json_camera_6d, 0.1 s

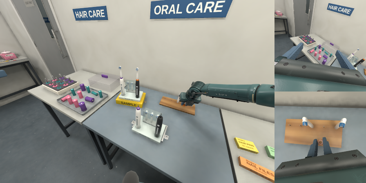R 331 86 688, 9 48 87, 98 10 -16, 18. L -484 -46 297, -16 -39 91, 98 -13 12, 110. Base. Head -3 34. Camera 522, 0 -82 -57
{"right": {"position": [0.331, 0.086, 0.688], "rotation": [0.168, -0.869, 0.466, 0.982, 0.104, -0.160], "gripper": 0.018}, "left": {"position": [-0.484, -0.046, 0.297], "rotation": [-0.075, -0.912, -0.404, 0.984, -0.134, 0.121], "gripper": 0.110}, "base": [0.000, 0.000, 0.000], "head": [-0.052, 0.601]}

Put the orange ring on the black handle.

{"right": {"position": [0.297, 0.081, 0.645], "rotation": [0.169, -0.868, 0.468, 0.981, 0.104, -0.161], "gripper": 0.015}, "left": {"position": [-0.484, -0.046, 0.297], "rotation": [-0.075, -0.912, -0.404, 0.984, -0.134, 0.120], "gripper": 0.110}, "base": [0.000, 0.000, 0.000], "head": [-0.051, 0.601]}
